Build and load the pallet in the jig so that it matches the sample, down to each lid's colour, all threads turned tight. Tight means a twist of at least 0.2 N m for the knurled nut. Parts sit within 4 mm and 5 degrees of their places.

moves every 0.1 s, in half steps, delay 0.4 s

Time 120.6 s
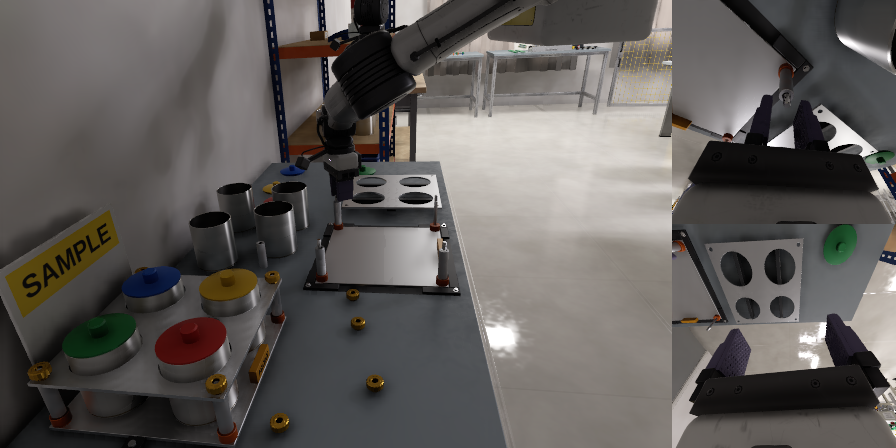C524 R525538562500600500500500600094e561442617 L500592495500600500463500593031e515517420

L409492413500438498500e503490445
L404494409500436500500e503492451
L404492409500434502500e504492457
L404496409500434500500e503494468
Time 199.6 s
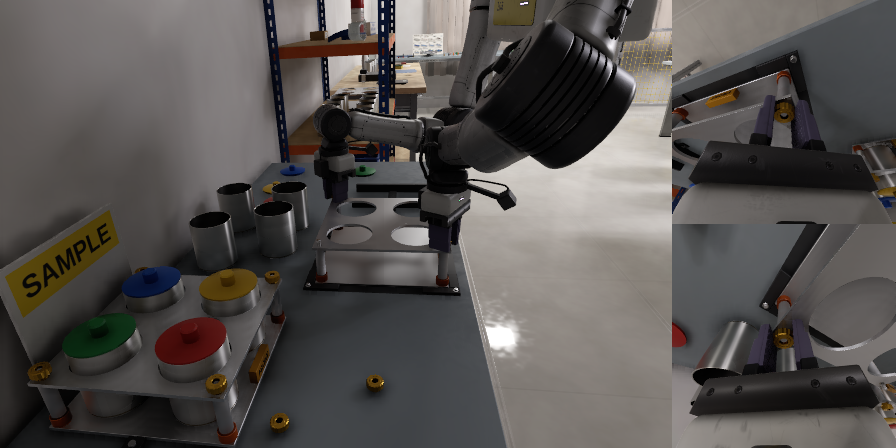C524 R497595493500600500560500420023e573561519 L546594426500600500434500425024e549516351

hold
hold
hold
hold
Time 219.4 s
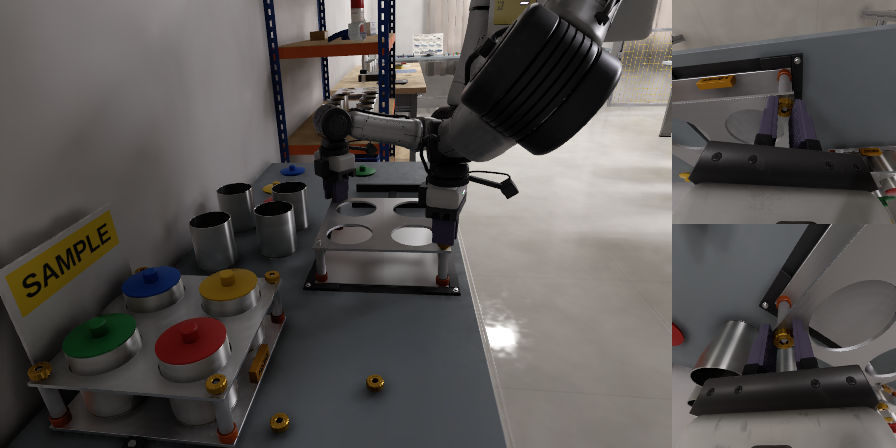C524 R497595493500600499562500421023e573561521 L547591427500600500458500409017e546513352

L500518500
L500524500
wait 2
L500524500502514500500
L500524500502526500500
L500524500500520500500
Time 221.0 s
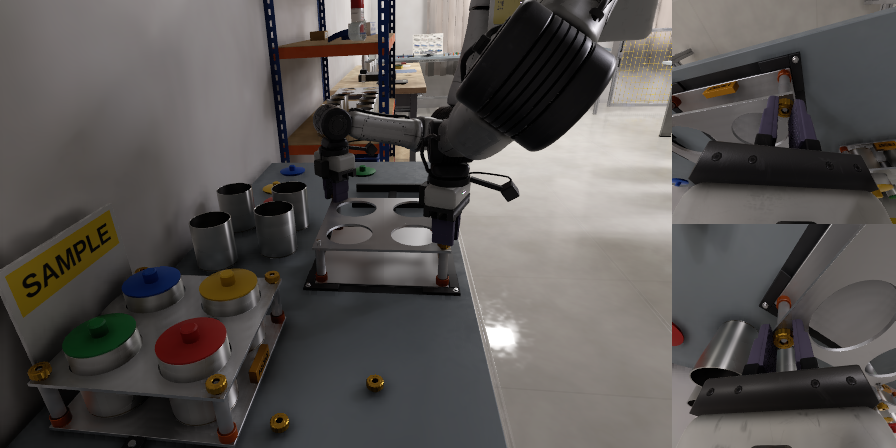C524 R497595493500600499562499421023e573561522 L547591426500600500445500416017e544512352

L498524500502526500500
L496524500500522500500
L496524502
hold
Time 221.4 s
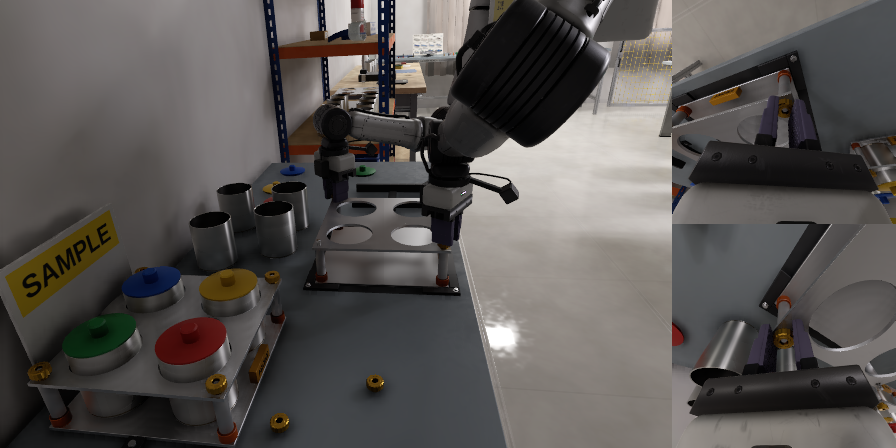C524 R497595493500600499562500421023e573561522 L547591426500600500438500422017e543511353

hold
R500500502500500500510 L496526502500512500500
R500500502500492500506 L496526502500522500500
R500494502500452500500 L496528502502528500500
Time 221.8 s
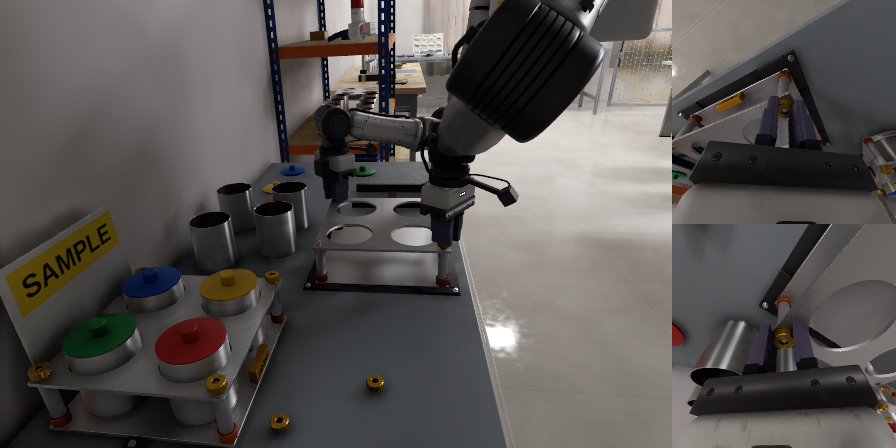C524 R497595493500600499562500421023e573561522 L547591426500600500429500430017e542510353

R500490502500408500500 L498528502502528500500
R500486502500384500500e463496572 L498520502500518500500
R501486506502380500500e460490578 L498510504500508500500
R501486508502378500500e457484575 L498502504
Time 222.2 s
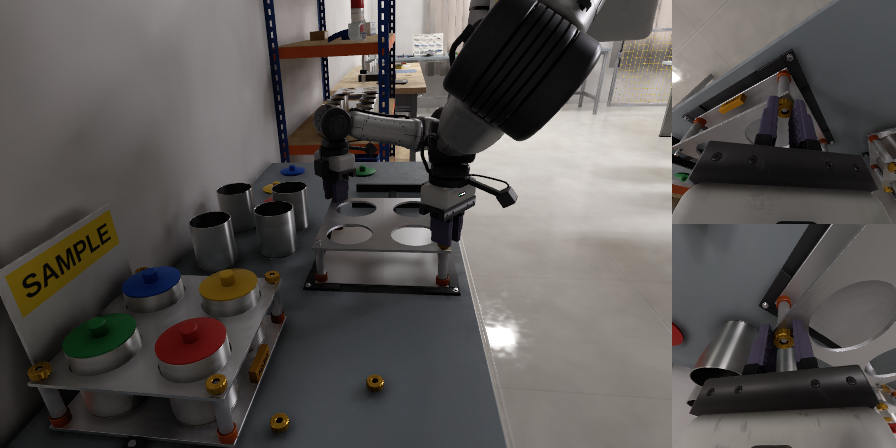C524 R497595493500600499563500422023e572561522 L547591426500600500424500435017e541509353

R500488504500386500487e460482564 L498494504
R500492504500428500500 L498492502
R500498500500472498500
hold
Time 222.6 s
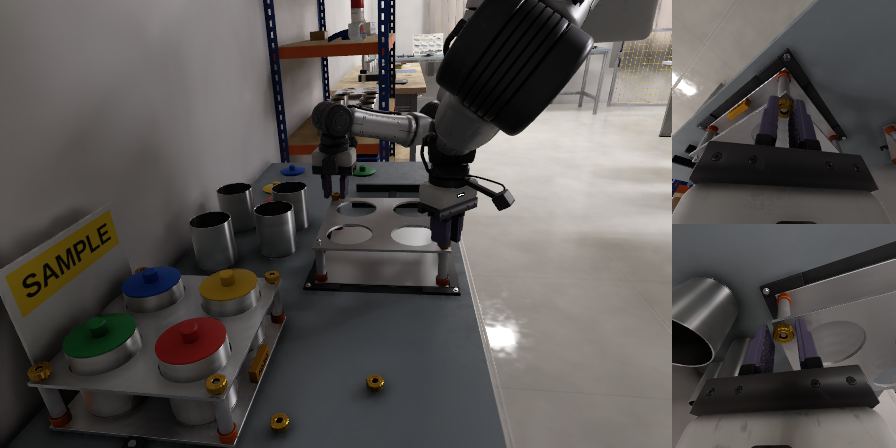C524 R497592493500600500599500485029e566561535 L547591426500600500416500445017e540508354

L500500500
R500506502
R500512502
R500514500
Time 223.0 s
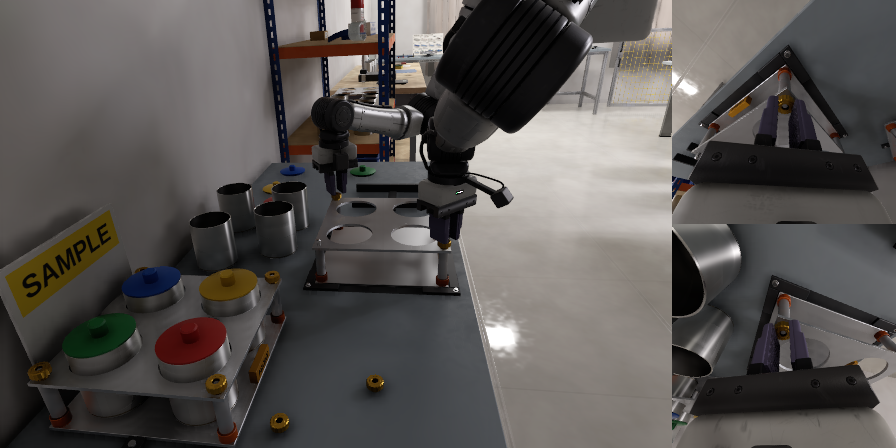C524 R497590494500600500592500539016e560558543 L547590427500600500416500446017e540508353

R500516500
R500522500500500500500
R502528500500502500500
R502528500500514500500
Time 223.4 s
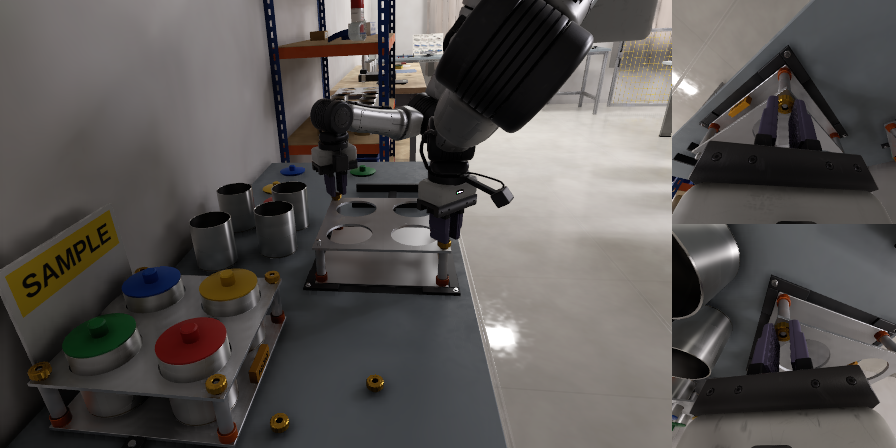C524 R497591494500600500592500538016e560558543 L547590427500600500416500446017e540508353

R502528500500528500500
R504528500502534500500
R504528500502536500500
R504528500500538500500
R504528500500538500500
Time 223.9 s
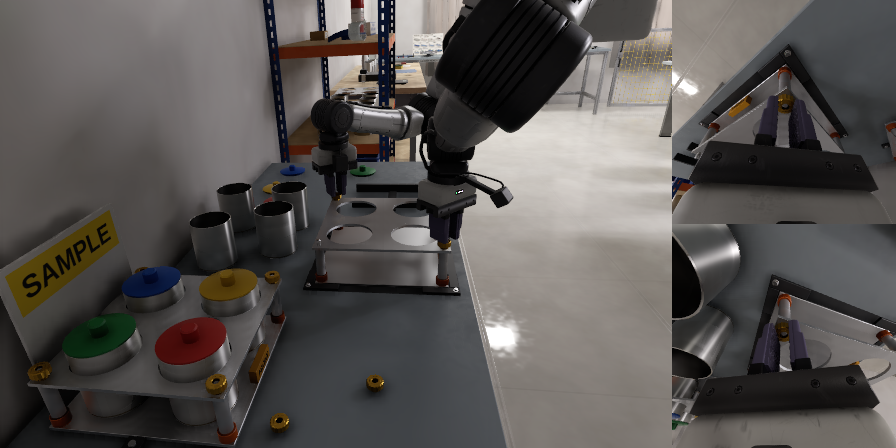C524 R497591494500600499593501536017e561558542 L546590427500600500416500446017e540508354

R506528499500536500500
R506528499500534500500
R508528499500524500500
hold
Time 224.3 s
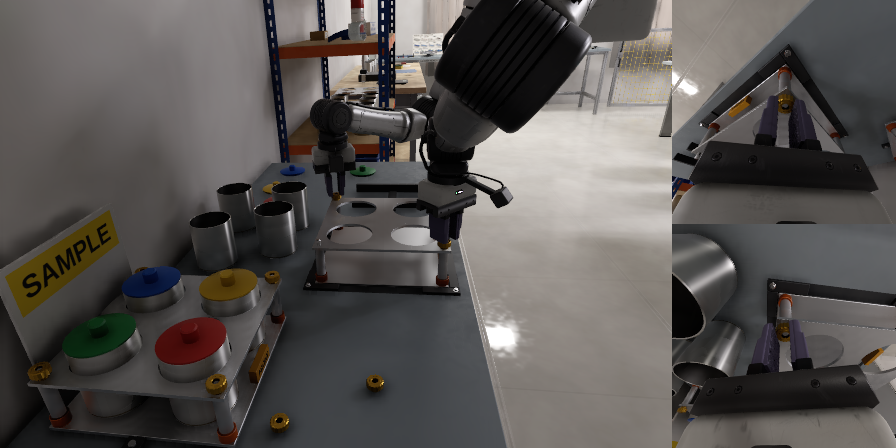C524 R496591494500600500599500512016e563559538 L546590427500600500416500446017e540508354

hold
hold
hold
hold
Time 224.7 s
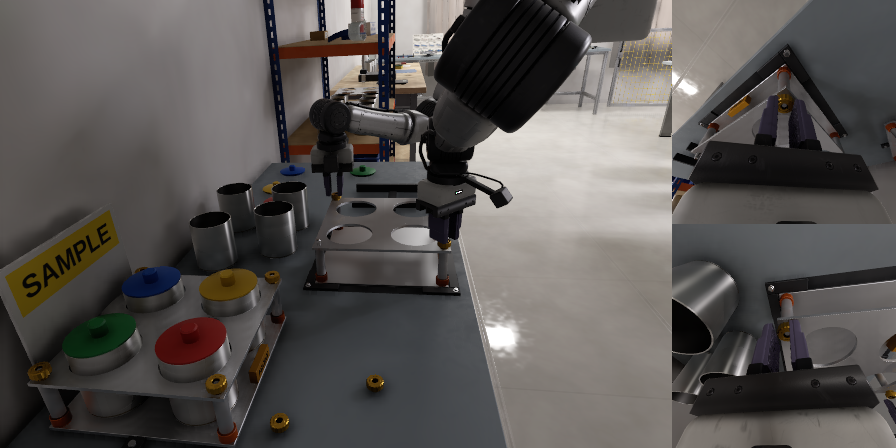C524 R496591494500600500600500491016e565560535 L546590427500600500416500446017e540508353

L506500495
L508500495
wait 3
R508520499e505500508
R508512499
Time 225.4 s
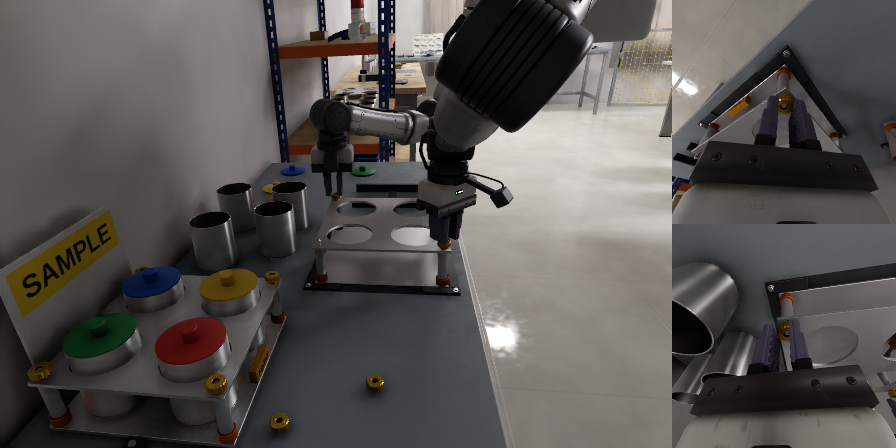C524 R496591494500600500600500490016e565560535 L546590426500600500416500446017e540507353

R508504501
R508496499500494500500
R504494500500458500500
R498496500500418500500
R496500502500398502500e464482558
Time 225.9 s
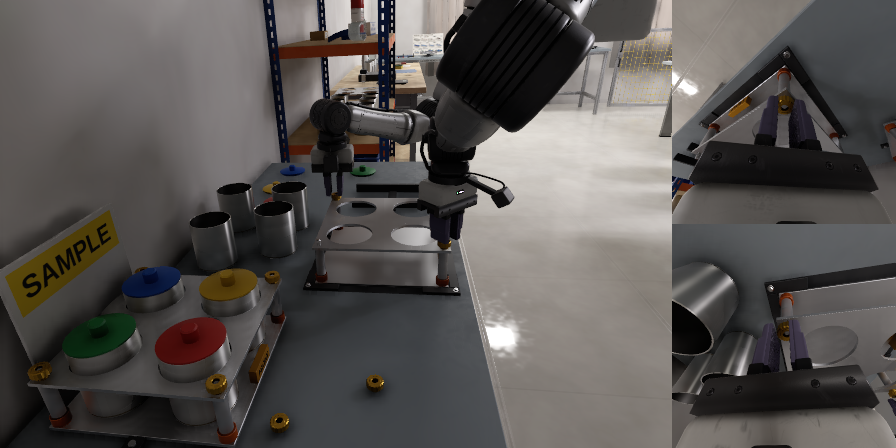C524 R496591494500600500599500490016e565560535 L547590426500600500416500446017e540507353

R500500502500400500496
R502500502500436500500
hold
R500504498500496500500
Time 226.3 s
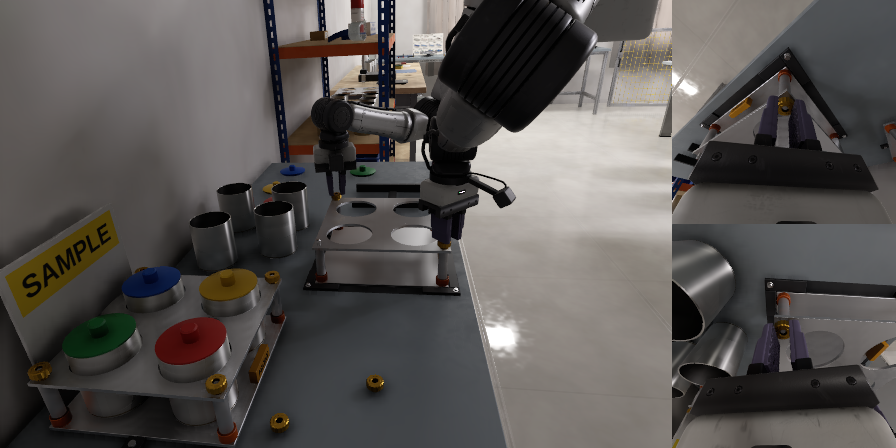C524 R497590493500600500596500528016e561558543 L547590426500600500416500446017e540507353

R500508500
R500510500
R502512500
R504516500
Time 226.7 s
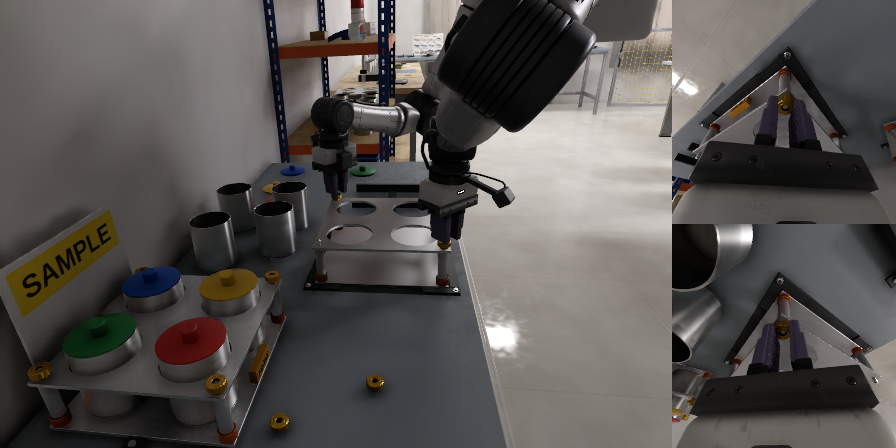C524 R497590494499600500579500562012e558556547 L547590426500600500416500446017e540507353

R504522500
R506526497
R506532497500504498500
R506532497500516498500
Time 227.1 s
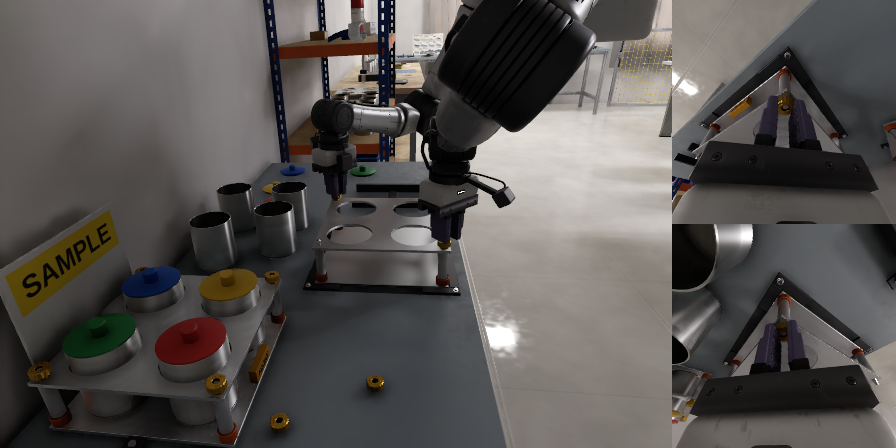C524 R497591494499600500578500562012e558556547 L547590426500600500416500446017e540507353

R506532497500530500500
R506532497500538500500
R506532499500540500500
R508532499500540500500
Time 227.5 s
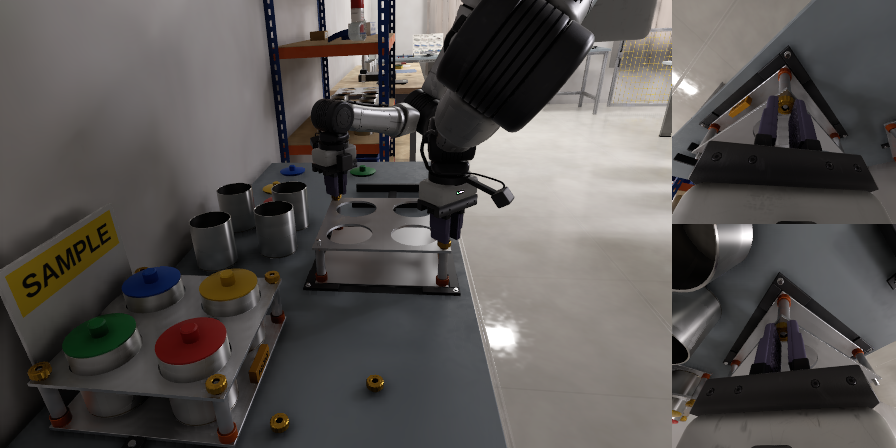C524 R497591494500600500579500562012e558556546 L547590427500600500416500446017e540507353

R510532497500538500500e519510486
R510532497500526500500
hold
hold
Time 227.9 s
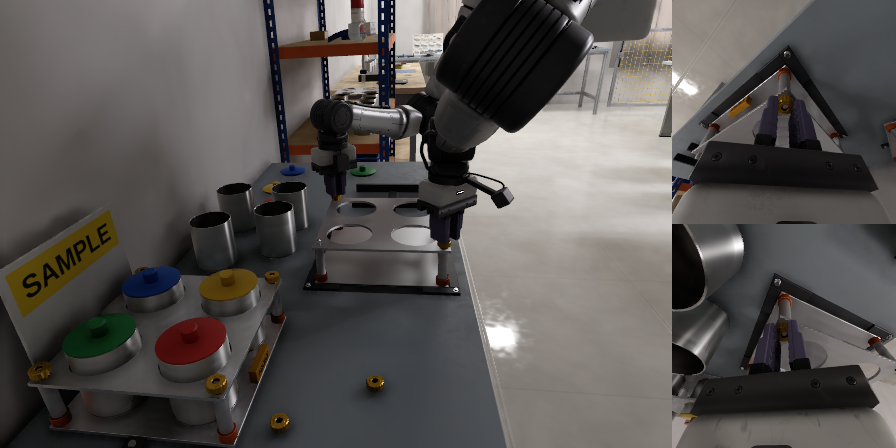C524 R497591494500600500590500543013e561558543 L547590427500600500416500446017e540508353

hold
R510532495500514500500
R510532495500524500500
R510532495500530500500
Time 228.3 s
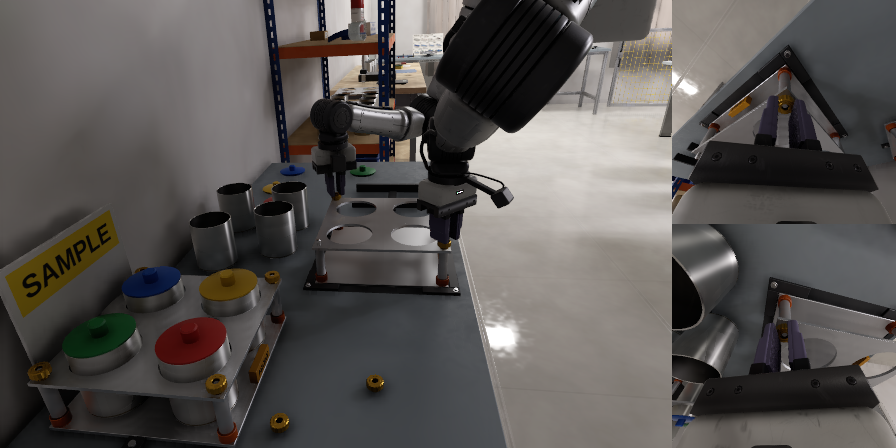C524 R497591494500600500596500527013e562559541 L547590427500600500416500446017e540508353

R507532493500530500500
R507532493500532500500
R507532493500532500500
R507532493500532500500
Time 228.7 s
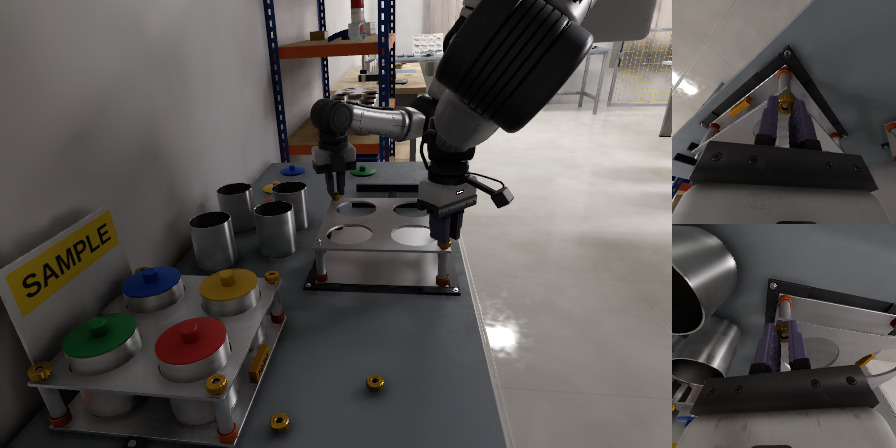C524 R497591494500600500598500520013e563559540 L547590427500600501416500446017e540508353

R507532493500528500500
R509532493500520500500
hold
hold
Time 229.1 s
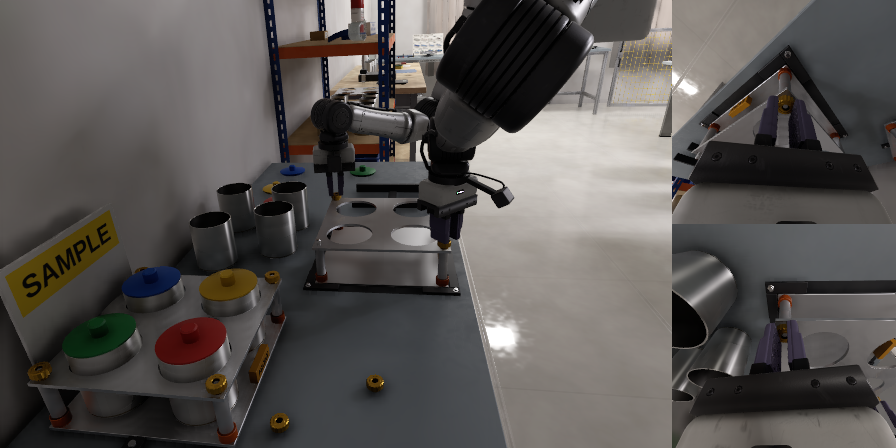C524 R497591494500600500600500500012e565560537 L547590427500600500416500446017e540507353

L504500496
R507530493
R507522493
R506512495
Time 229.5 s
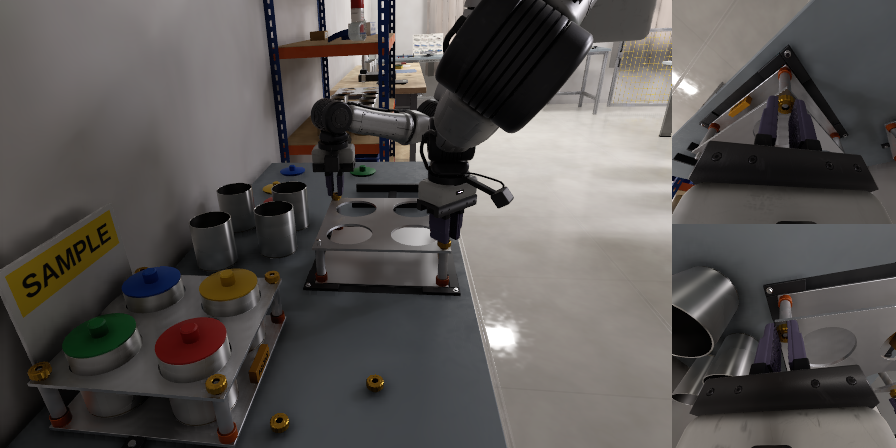C524 R497591494500600500599500488012e566561535 L547590427500600501416500446017e540508353

R504502496
R504492496500502500520 L502500498500500500515
hold
R498494500
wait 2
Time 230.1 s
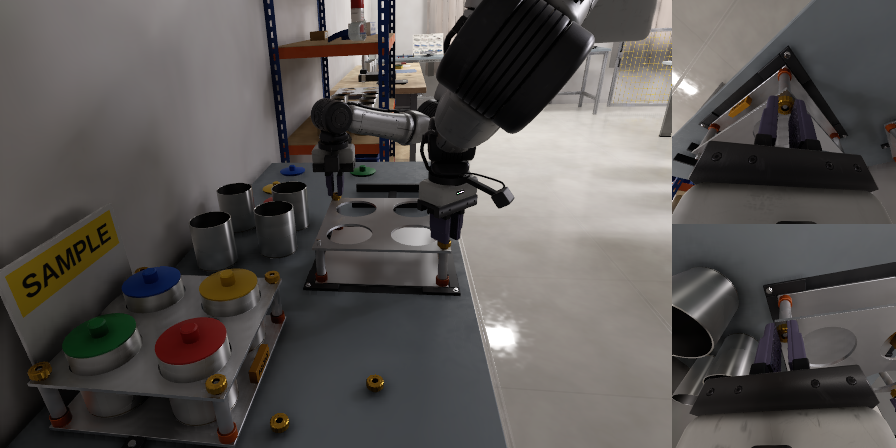C524 R497591494500600500599500487012e566561535 L547590426500600500416500446017e540508353

hold
hold
hold
hold
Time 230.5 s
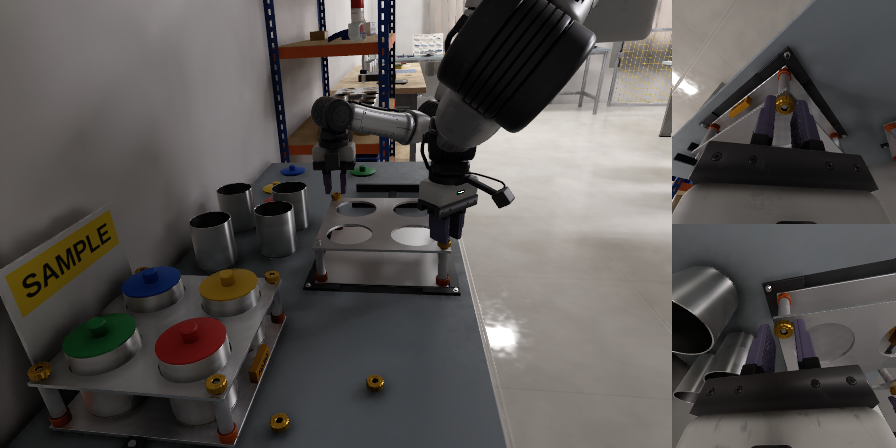C524 R497590494500600500599500487030e566561534 L547590426500600500416500446027e540507353

hold
L498502502
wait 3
L498502500500456500500
L498502500500412498500
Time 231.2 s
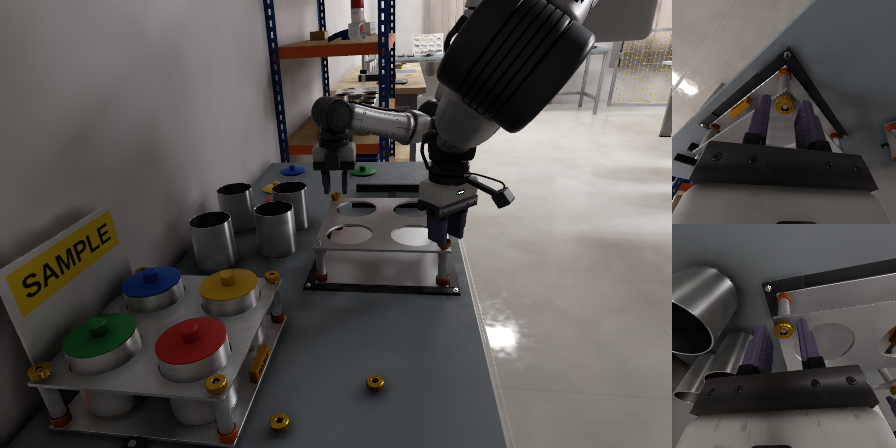C524 R497590494500600500599500487032e566560534 L547590426500600500416500446032e540508353

L498504500500390498500
L498502500500396500480
L498502500500432500500
hold
